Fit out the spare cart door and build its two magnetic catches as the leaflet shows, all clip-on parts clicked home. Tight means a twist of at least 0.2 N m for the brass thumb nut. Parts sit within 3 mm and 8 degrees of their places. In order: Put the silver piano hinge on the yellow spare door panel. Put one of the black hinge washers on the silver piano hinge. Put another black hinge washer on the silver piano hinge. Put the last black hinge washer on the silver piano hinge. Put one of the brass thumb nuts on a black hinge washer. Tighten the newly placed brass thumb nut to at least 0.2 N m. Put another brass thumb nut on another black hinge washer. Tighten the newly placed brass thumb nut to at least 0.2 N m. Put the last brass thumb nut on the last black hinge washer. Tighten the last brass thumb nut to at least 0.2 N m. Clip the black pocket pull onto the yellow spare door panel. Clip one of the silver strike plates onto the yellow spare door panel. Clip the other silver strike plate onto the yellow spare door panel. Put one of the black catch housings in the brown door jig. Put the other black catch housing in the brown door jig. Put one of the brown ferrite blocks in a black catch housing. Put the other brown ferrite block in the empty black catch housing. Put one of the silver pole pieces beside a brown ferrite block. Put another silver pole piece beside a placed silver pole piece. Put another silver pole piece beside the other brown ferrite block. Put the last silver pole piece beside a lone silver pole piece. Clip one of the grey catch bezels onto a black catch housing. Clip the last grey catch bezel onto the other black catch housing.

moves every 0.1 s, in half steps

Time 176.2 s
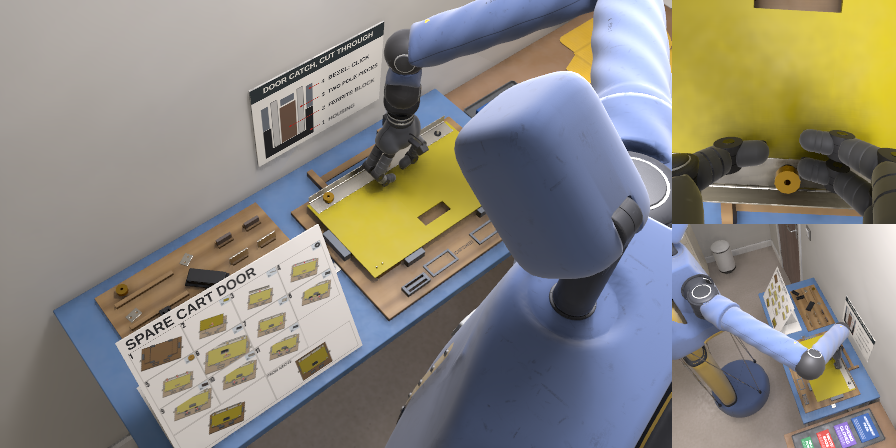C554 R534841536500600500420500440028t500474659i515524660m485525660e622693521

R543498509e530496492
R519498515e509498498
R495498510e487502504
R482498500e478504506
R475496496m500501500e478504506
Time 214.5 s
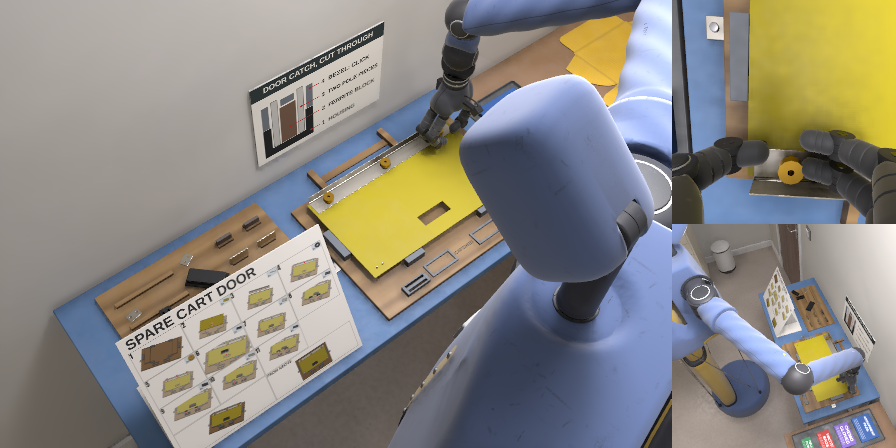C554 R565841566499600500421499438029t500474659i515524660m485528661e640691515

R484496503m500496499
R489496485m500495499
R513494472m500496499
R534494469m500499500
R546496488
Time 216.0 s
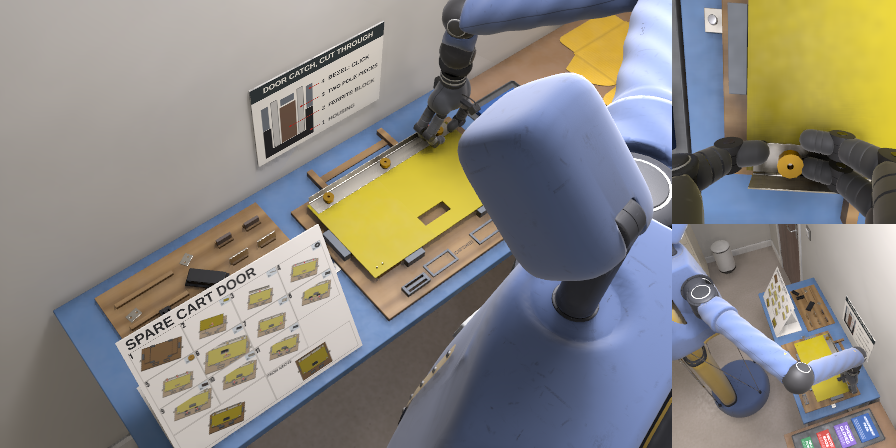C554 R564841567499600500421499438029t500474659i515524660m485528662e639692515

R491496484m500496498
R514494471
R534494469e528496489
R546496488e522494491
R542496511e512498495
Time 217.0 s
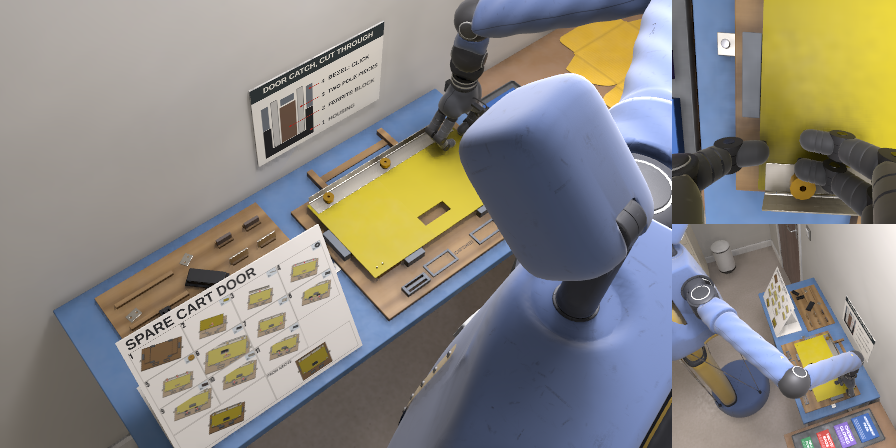C554 R571842564500600500421500439026t500474659i515524660m485521659e644691513

R467494505m500504502
R465494515m500505502
R463492522m500506502
R470494514
R485498492
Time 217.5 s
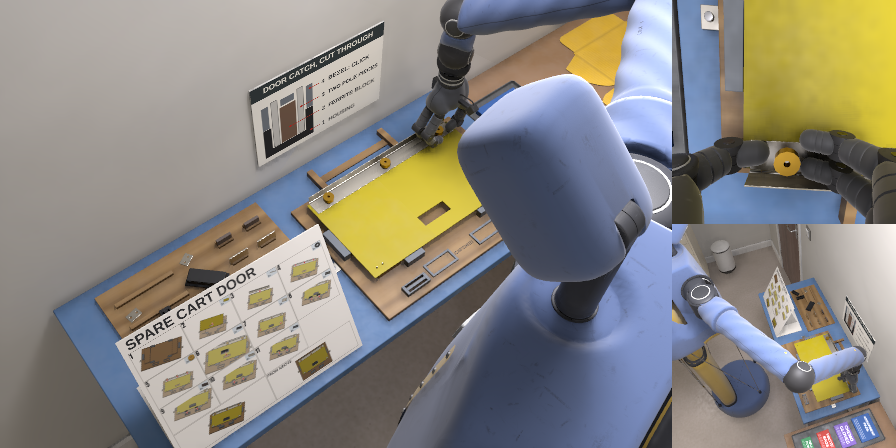C554 R563842566500600500421499439029t500474659i515524660m485528661e638692516

R495494486m500498499
Rm500497499
R502494493
hold
hold
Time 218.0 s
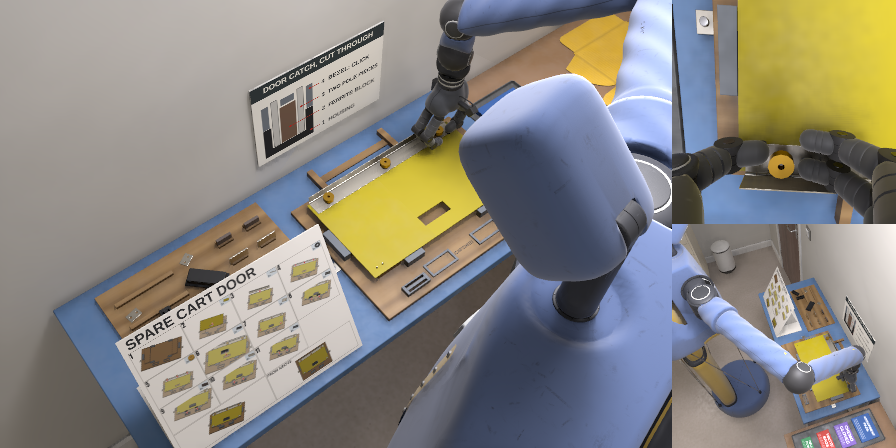C554 R563841565499600500421499439028t500474659i515524660m485525660e638692516

hold
hold
R500498497
hold
R500496497
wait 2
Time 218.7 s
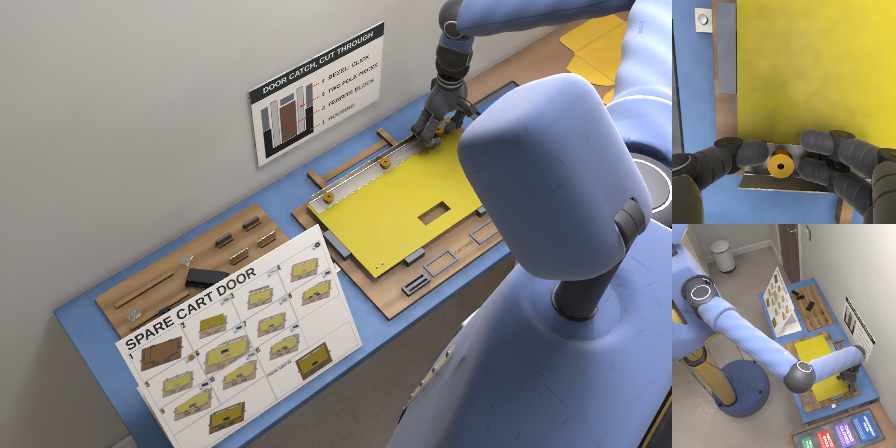C554 R563842565499600500421499439028t500474659i515524660m485525660e638692516

R500478497t500498500i500502500m500501500
R500462497500498500500
R500460497500486500500
R500466497500472500500
R500480497500456500500e491490505
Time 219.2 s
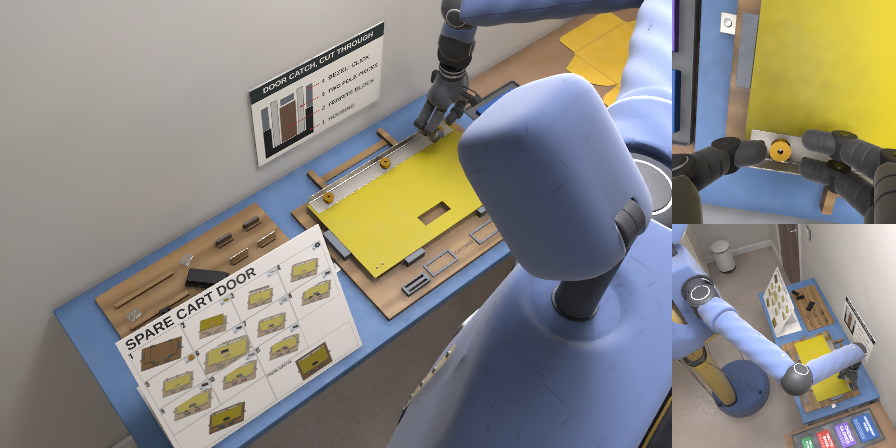C554 R563834565499600500428499431031t500472659i515526660m485526660e642690514

R499492499500446500500e487494506
R497498500500442500500e485500508
R501500499500440500500
R501494499500440500500
R503496497500442500500e494510503
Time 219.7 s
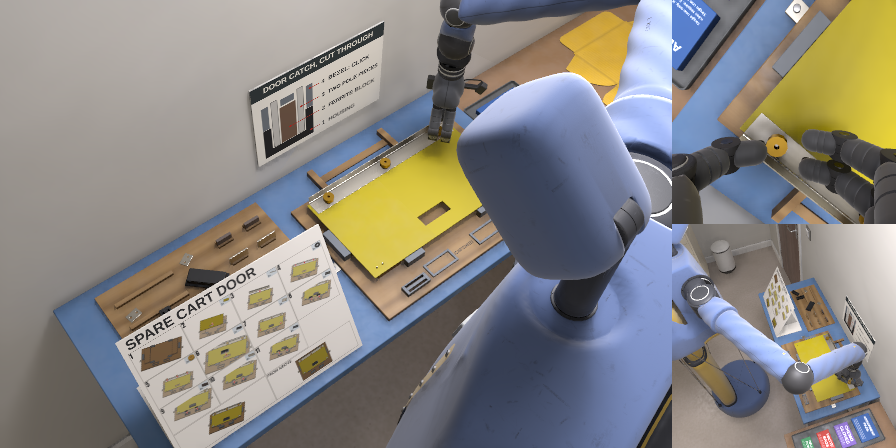C554 R562834566500600500482500402031t500472659i515526660m485526660e641688515

R500498497500442500500
R500498497500440500500
R500496497500440500500
R500498497500440500500
R500498497500440500500
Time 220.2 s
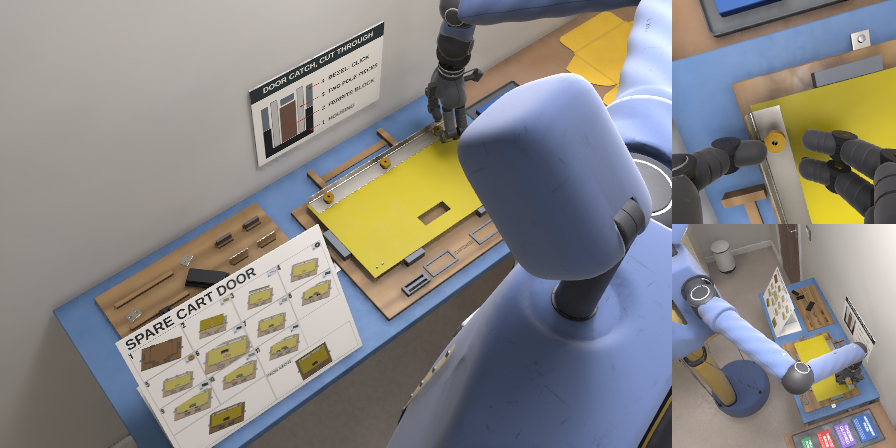C554 R562834566500600500533500406031t500472659i515526660m485526660e640689515

R500498497500442500500
R500498497500442500500
R500496497500440500500
R500496497500440500500
R499498499500442500500
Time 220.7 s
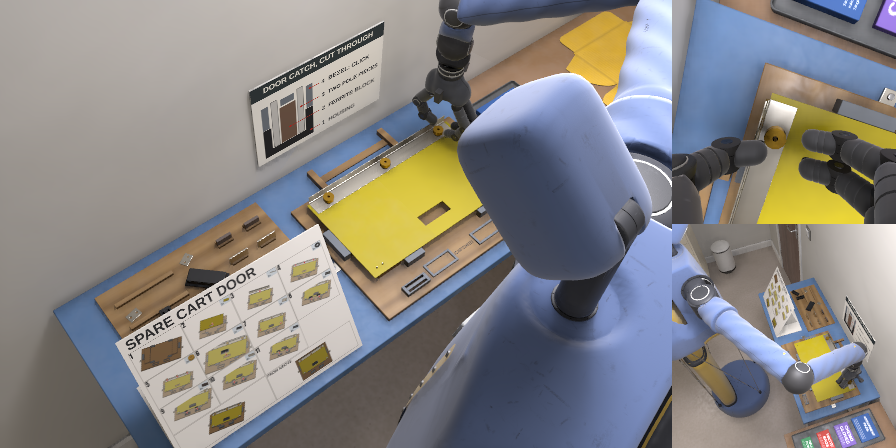C554 R563835566500600500583500444031t500472659i515526660m485526660e640689515

R499498499499442501500
R500496497499440501500
R500496497500440500500
R500498497500440500500
R499498499500440500500
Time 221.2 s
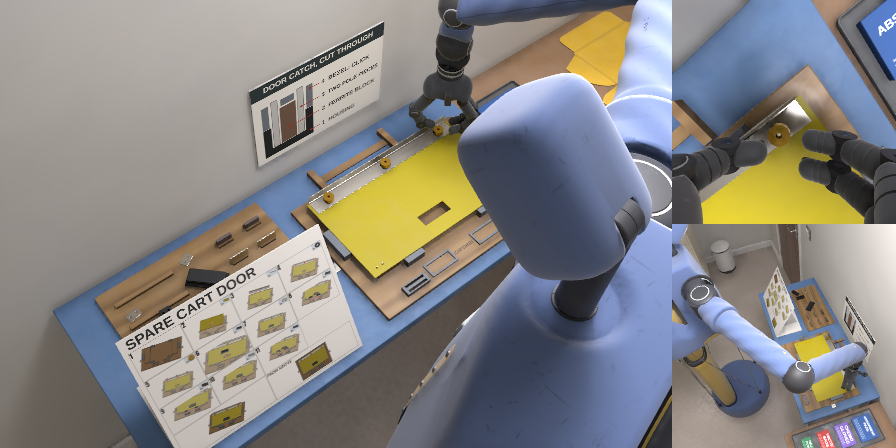C554 R562835566500600499600500492031t500472659i515526660m485526660e639689515

R500496500500442500500
R501496499500442500500e496510501
R500498497500442500500
R502498496500446500500
R500496497499452501500
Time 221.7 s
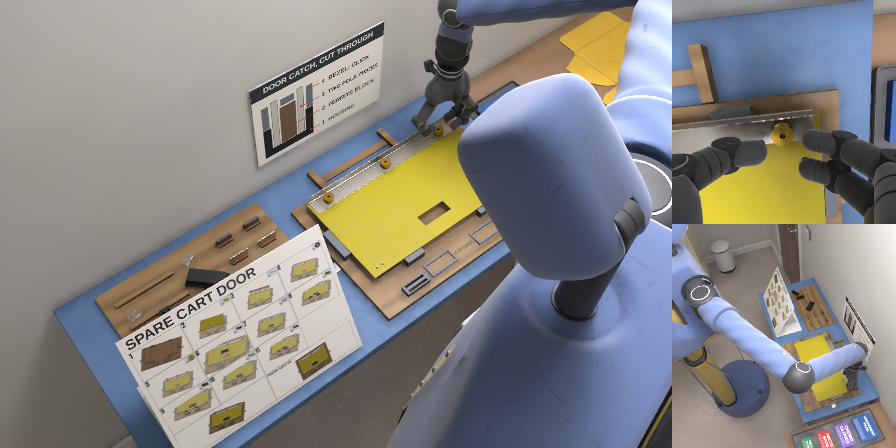C554 R563835566501600500586499550031t500472659i515526660m485526660e639690515

R500496497499466501500
R500498497500478500500
hold
hold
R500496497500500500500
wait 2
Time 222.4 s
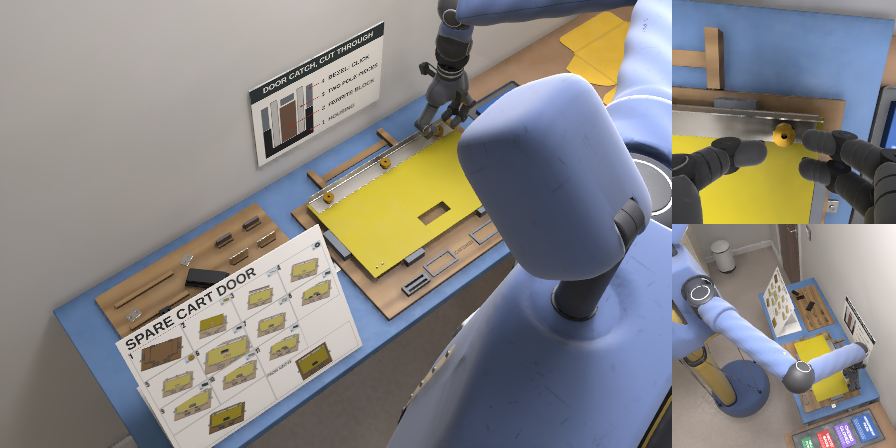C554 R562835566501600500578500562031t500472659i515526660m485526660e639690515

R500504497
R500514497
R503518497501500501500
R503516497
R503508497
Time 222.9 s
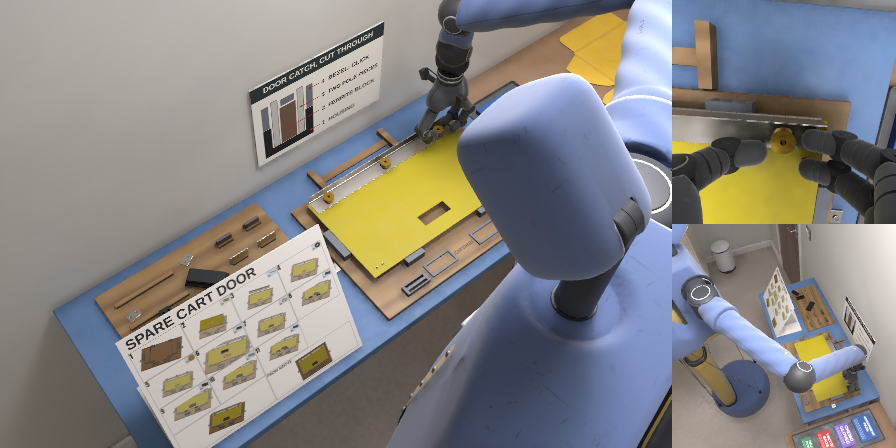C554 R563840566500600500578500562031t500472659i515526660m485526660e638691516

hold
hold
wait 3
R502494496
hold
hold
